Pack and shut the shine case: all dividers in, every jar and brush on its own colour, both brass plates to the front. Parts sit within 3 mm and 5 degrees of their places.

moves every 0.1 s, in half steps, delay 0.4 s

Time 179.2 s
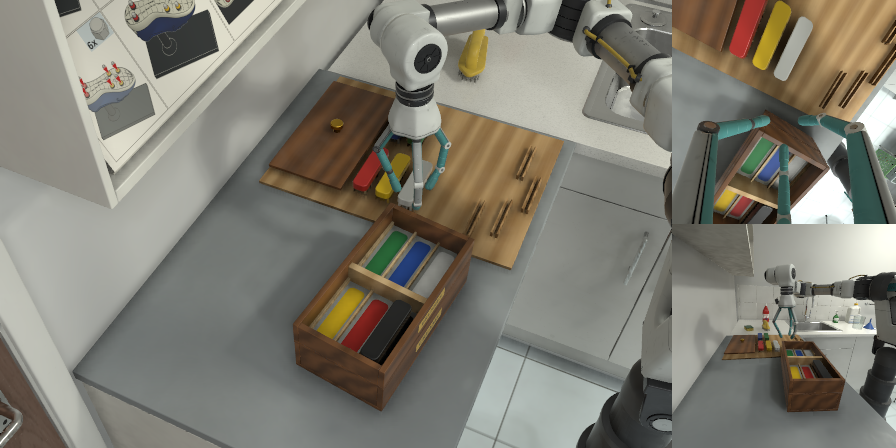C548 R531737481506600495588492453050t500468699i527516699m473515700e599676528

R517540564503498505500
R509522535
hold
hold
hold
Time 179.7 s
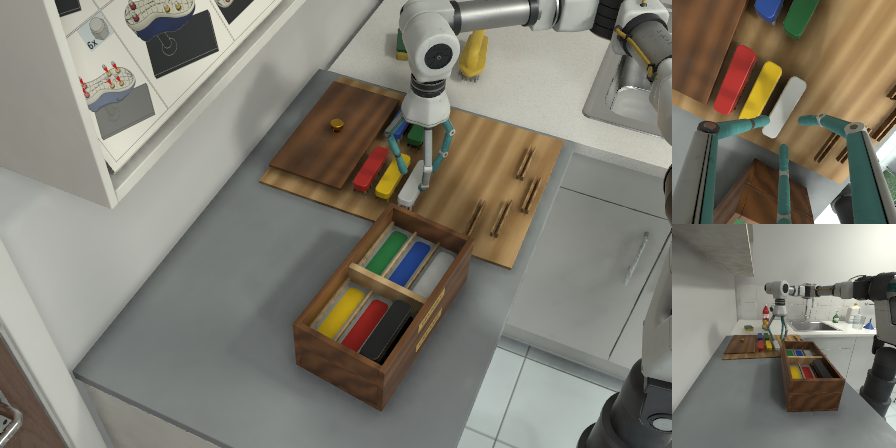C548 R536751506501600499590499456050t500468699i527516699m473515700e619678532

hold
R502510496
R503524498
R503534498
R502532499
R502522496
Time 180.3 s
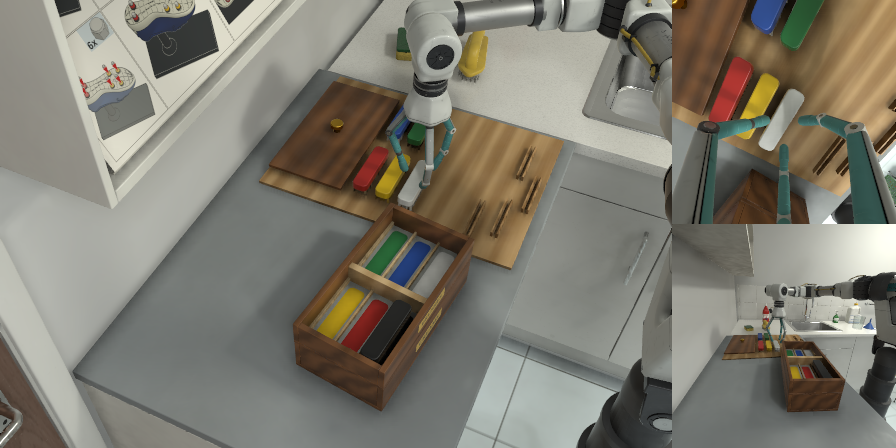C548 R537754509500600500590500456050t500468699i527516699m473515700e622678532

hold
hold
Rt500502500i499499500m503498500
Rt500505500i497498500m505497500
hold
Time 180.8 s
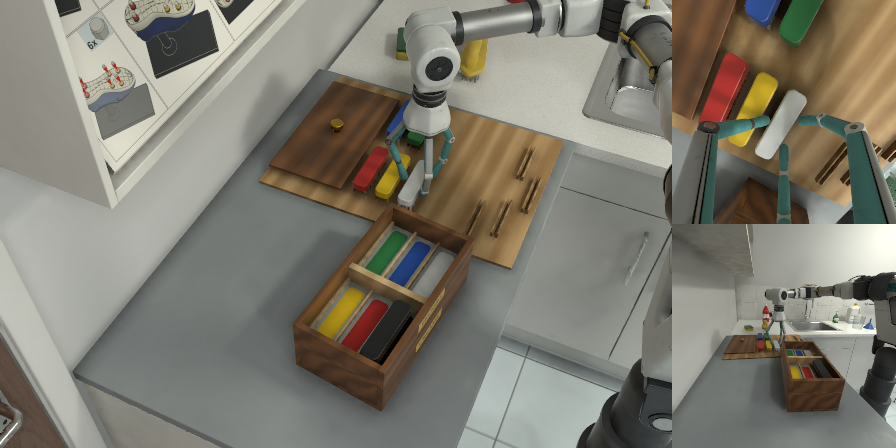C548 R537760509500600500590500456050t500469699i527516699m473515700e622679532

Rt500499500i497498500m501500500
Rt500499500i497498501
R501498497i496498501
Ri496497500
Ri495496500
